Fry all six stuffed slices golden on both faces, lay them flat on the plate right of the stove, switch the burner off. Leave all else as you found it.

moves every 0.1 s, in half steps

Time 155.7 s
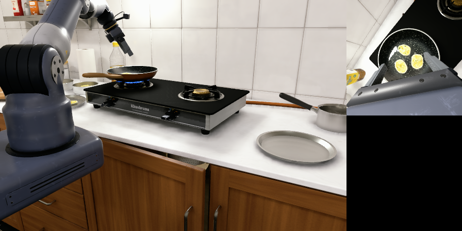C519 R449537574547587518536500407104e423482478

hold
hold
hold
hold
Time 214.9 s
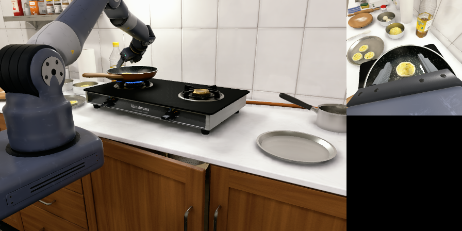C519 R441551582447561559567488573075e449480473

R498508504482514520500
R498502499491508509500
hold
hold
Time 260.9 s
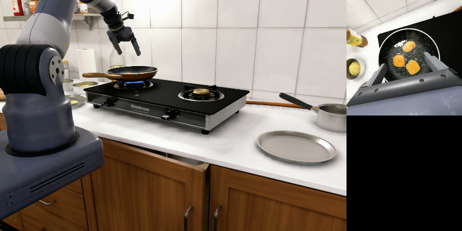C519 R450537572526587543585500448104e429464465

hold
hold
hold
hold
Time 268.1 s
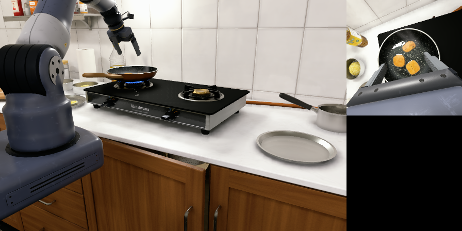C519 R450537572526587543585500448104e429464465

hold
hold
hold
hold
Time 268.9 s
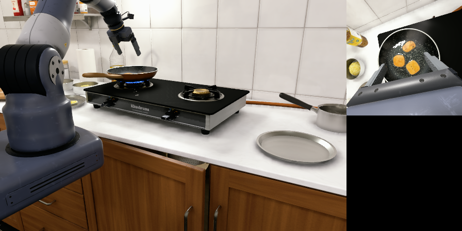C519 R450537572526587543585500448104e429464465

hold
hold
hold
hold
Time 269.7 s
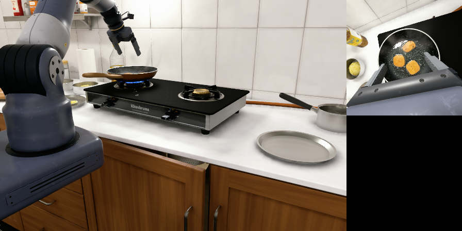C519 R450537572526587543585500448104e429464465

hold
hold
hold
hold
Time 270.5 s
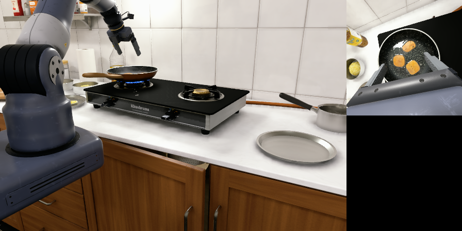C519 R450537572526587543585500448104e429464465

hold
hold
hold
hold
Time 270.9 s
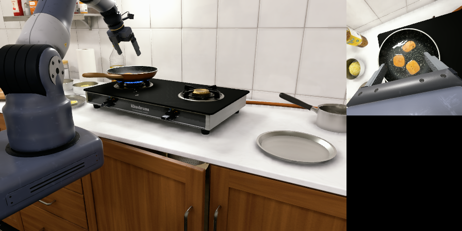C519 R450537572526587543585500448104e429464465

hold
hold
hold
hold
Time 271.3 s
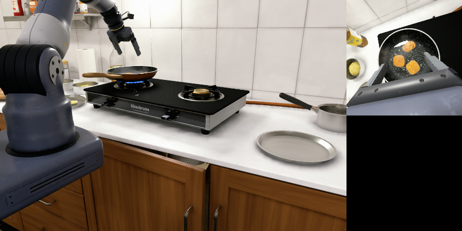C519 R450537572526587543585500448104e429464465

hold
hold
hold
hold
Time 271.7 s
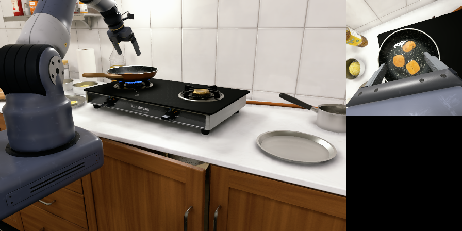C519 R450537572526587543585500448104e429464465

hold
hold
hold
hold
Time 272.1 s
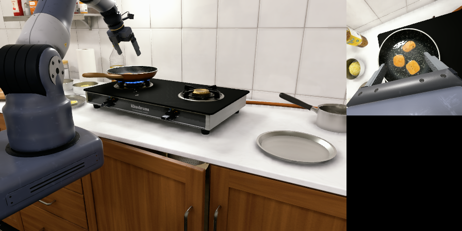C519 R450537572526587543585500448104e429464465

hold
hold
hold
hold
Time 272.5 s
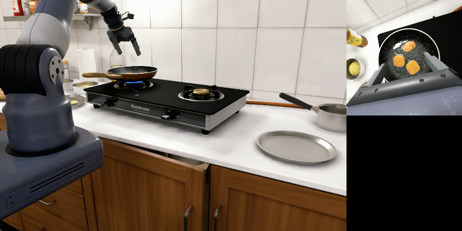C519 R450537572526587543585500448104e429464465

hold
hold
hold
hold
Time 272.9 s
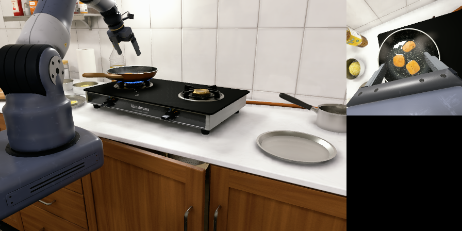C519 R450537572526587543585500448104e429464465

hold
hold
hold
hold
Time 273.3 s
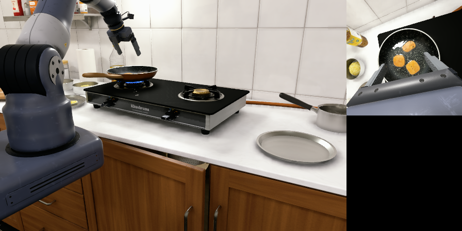C519 R450537572526587543585500448104e429464465

hold
hold
hold
hold
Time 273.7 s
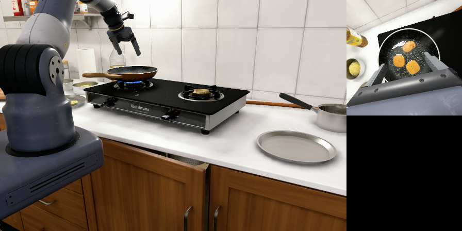C519 R450537572526587543585500448104e429464465

hold
hold
hold
hold
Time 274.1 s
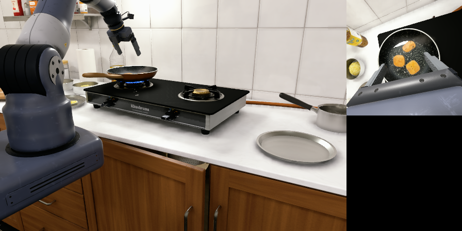C519 R450537572526587543585500448104e429464465

hold
hold
hold
hold
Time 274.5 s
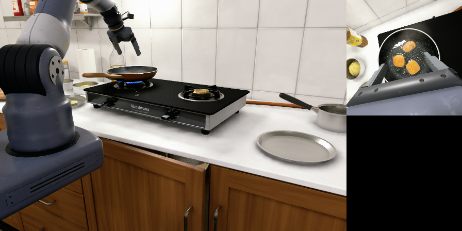C519 R450537572526587543585500448104e429464465

hold
hold
hold
hold
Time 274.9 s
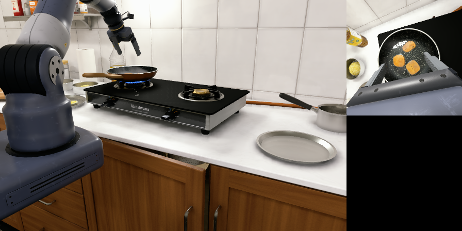C519 R450537572526587543585500448104e429464465

hold
hold
hold
hold
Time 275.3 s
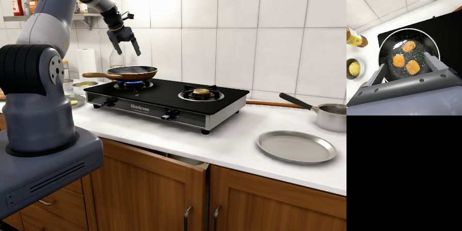C519 R450537572526587543585500448104e429464465

hold
hold
hold
hold
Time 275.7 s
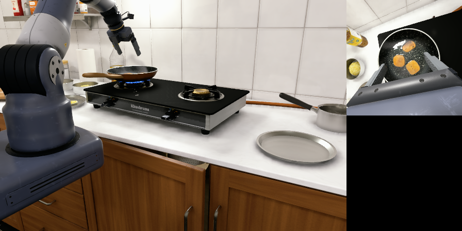C519 R450537572526587543585500448104e429464465

hold
hold
hold
hold
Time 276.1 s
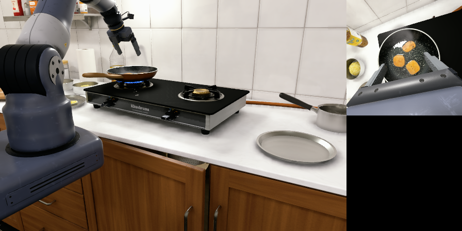C519 R450537572526587543585500448104e429464465

hold
hold
hold
hold
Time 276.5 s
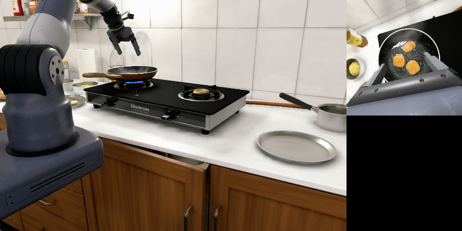C519 R450537572526587543585500448104e429464465

hold
hold
hold
hold
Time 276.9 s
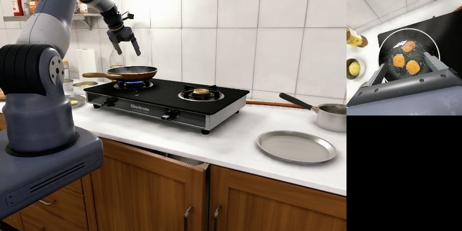C519 R450537572526587543585500448104e429464465

hold
hold
hold
R502500496500500500466
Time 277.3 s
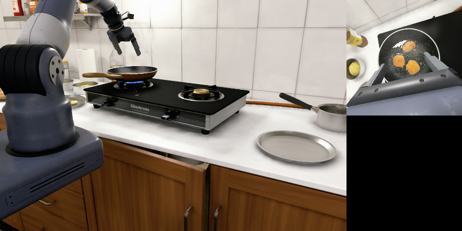C519 R450537572526587543585500448104e429464465

R508508502497500501500
R517518511495500504500
R530534525492500507500
R539544532489500508500
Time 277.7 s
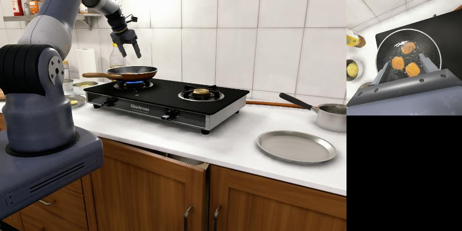C519 R453542575524589539585500448074e432470469

R544550537486500509500
R543548534487500507500
R532538524490500506500
R521522516495500504500
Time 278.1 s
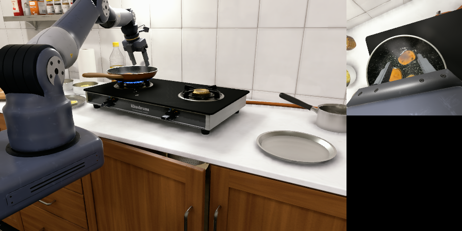C519 R462553583519594530585500448070e438491481

R510508507499500502500
R504502500500500500500
hold
hold
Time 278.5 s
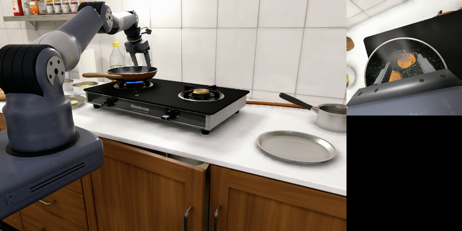C519 R463554584518594529585500448070e439496483

R499496497
hold
R501502498
R502512496
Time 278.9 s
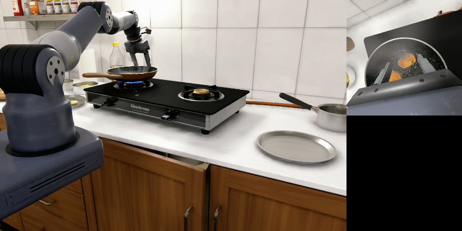C519 R463554584518594529585500448070e439496483

R502522496
R502530496
R502534496
R502534496
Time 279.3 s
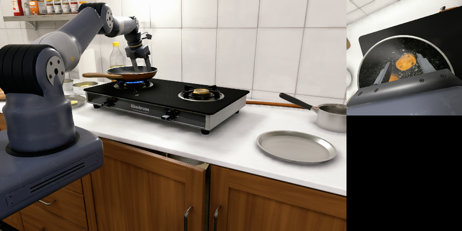C519 R463561584518594529585500448070e439497483

R501522498
R501514498
R501506498
hold
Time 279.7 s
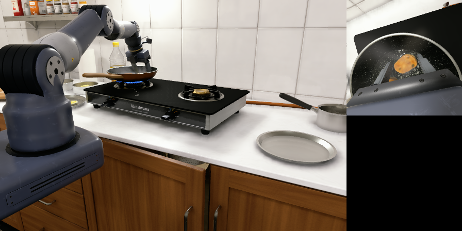C519 R464565584518594529585500448070e439499483

R500498496500500500474
hold
hold
hold
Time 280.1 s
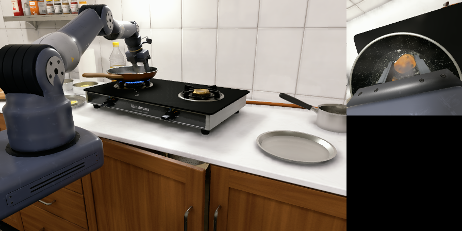C519 R463565584518594529585500448052e439498483

hold
R501498498500500500497
hold
hold
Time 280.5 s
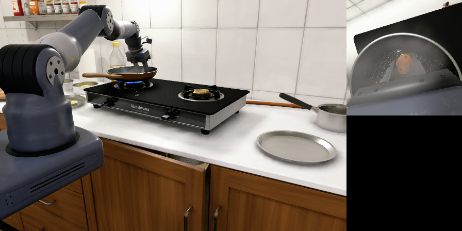C519 R464565584518594529585500448042e439499484

R500498496
hold
hold
hold
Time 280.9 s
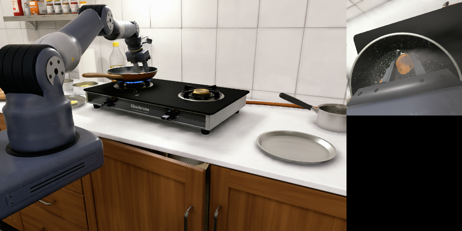C519 R464565584518594529585500448042e439498483

R502492496
R505484496
R505472496
R503460495
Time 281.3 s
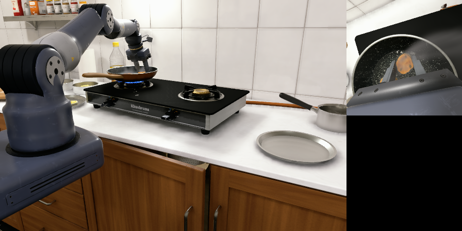C519 R464562584518594529585500448042e439497483

R509450487
R522446476502504501500
R540450458502508501500
R557458440500512500500
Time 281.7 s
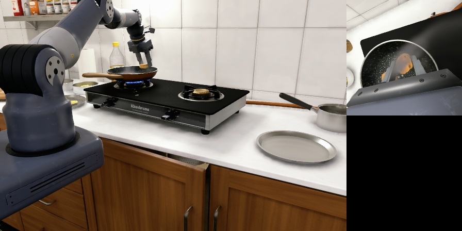C519 R469552579519594529584500445042e441487479

R577474423501516498500
R586488415501518498497
R591500410501518498496
R592506408501518498500
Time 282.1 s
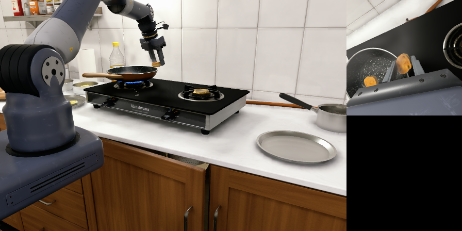C519 R487549562523593527576500435038e448471467

R591510410501518498500
R590514412501518498500
R593516411501520498500
R593514411501520498500
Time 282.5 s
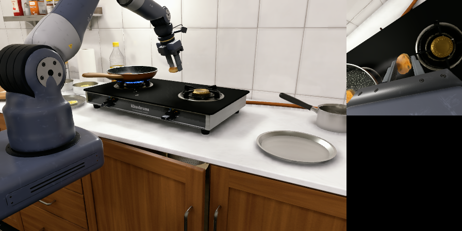C519 R508552543528593525566500425038e455464458

R591514410501518498500
R591514410501518498500
R591516410501518498500
R590516412501518498500
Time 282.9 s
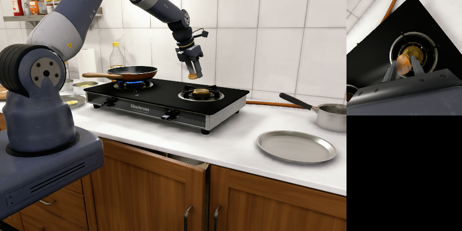C519 R528556523532592521555500416038e464461450

R590514412501518498500
R591516410501520498500
R590520412499520497500
R589524414499518497500
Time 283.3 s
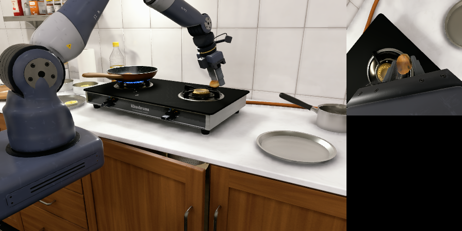C519 R548560504536592517542500409038e473463443

R589528414501518498500
R589528414501518498497
R586530415499518497496
R588532416499518497500
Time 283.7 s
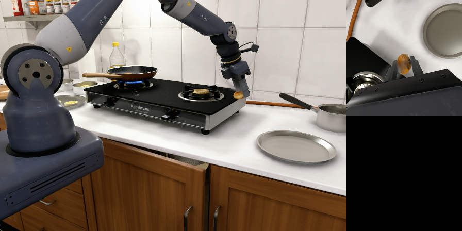C519 R568567485539591512530500404035e484469437

R588532416501518498500
R588530416502518496500
R586530415500518496500
R586530415499518497500
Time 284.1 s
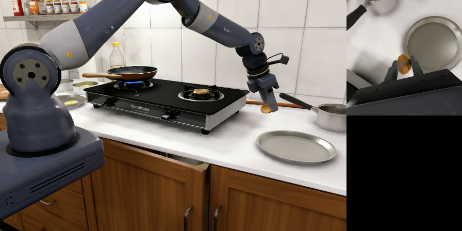C519 R588574467541591507516500401035e496479431

R588530416499518497500
R587530417501518498500
R576528425501516498500
R564522435499514497503
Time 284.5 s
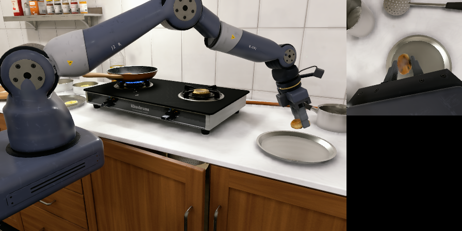C519 R607581449542591502503500400035e507495424

R547514455499510497500
R528508472499506497497
R512502486
hold
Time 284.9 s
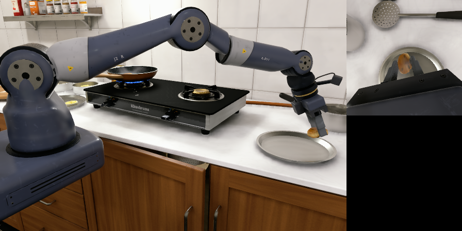C519 R614584442543590499498500400035e510505421

hold
R497498501
hold
hold
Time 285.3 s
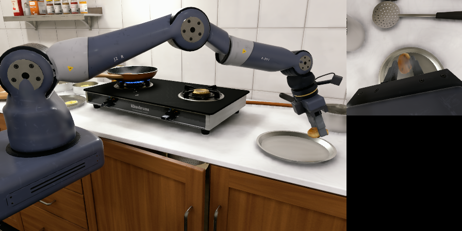C519 R614584442543590499498500400035e510505421

hold
hold
hold
R497498501
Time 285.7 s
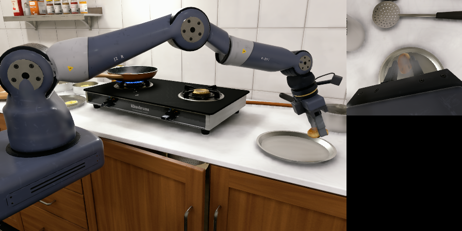C519 R614584442543590499498500400035e510505421

hold
hold
hold
R496508498
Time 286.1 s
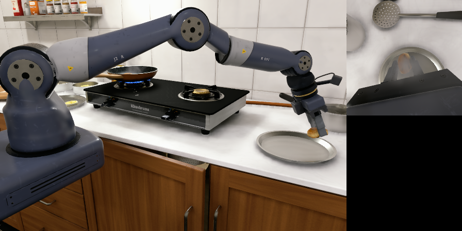C519 R614584442543590499498500400035e510505421

R494522499
R494536499
R496542498
R496536498
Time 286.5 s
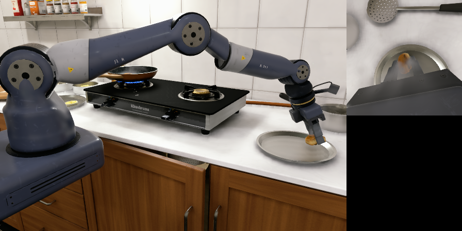C519 R613592442543590499498500400035e511508421

R498524499501500498517
R498508499
hold
R498498499
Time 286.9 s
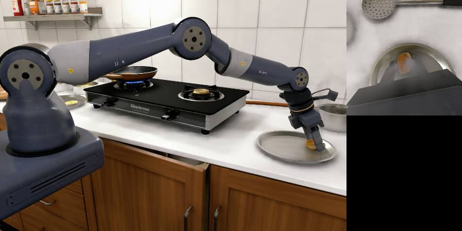C519 R613595442544590499498500400052e511510421

hold
hold
hold
R497488501
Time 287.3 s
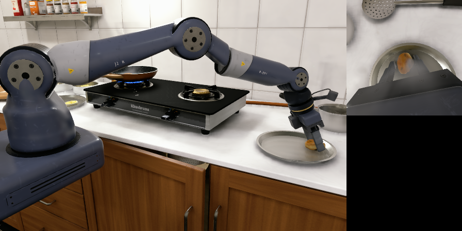C519 R613595442544590499498500400052e511510421

R492476502500500500516
R480464512501496503500
R464458524501494503500
R443454540501490503500
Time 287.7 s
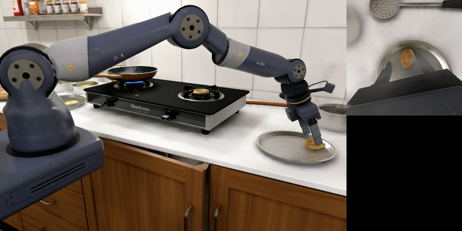C519 R610589445543590500500500400068e509502422

R424454553500486504500
R412456564500484504500
R404460569500484504500
R402464570499484506500
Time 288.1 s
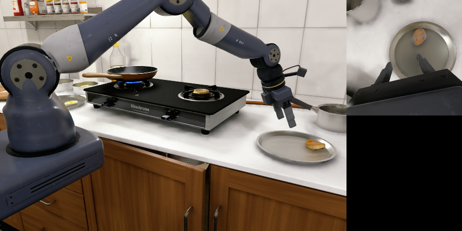C519 R592580458540591505512500401068e499482427

R402464570499482506500
R402464570499482506500
R403464571499482506500
R403464571499482506500
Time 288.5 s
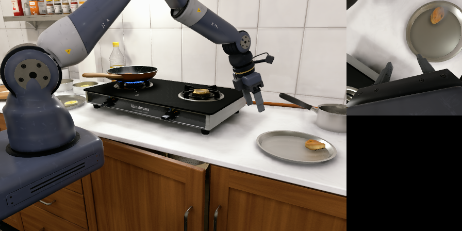C519 R570572474535593509525500403068e488470433

R402464570499482506500
R402464570499482506500
R404464569499482506500
R403468571497482505500
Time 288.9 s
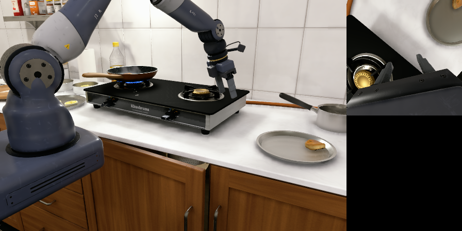C519 R549564490530595513538500407068e476461438

R401472572497482505500
R401476572499482506500
R403476571499482506500
R402478573497482505500
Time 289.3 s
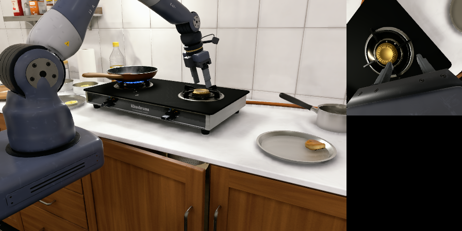C519 R527559506525596514550500414068e465457443

R402480573497482505500
R401480572497482505500
R402480570497482505500
R401480572497482505500
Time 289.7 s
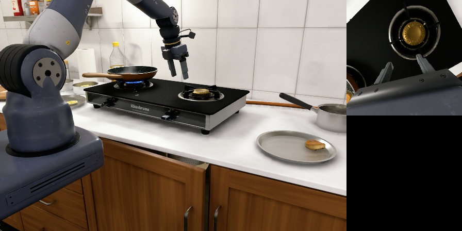C519 R506554523520597515562500421068e456457449

R401482572497482505500
R402482573497482505500
R402482573497482505500
R402488570497482505500
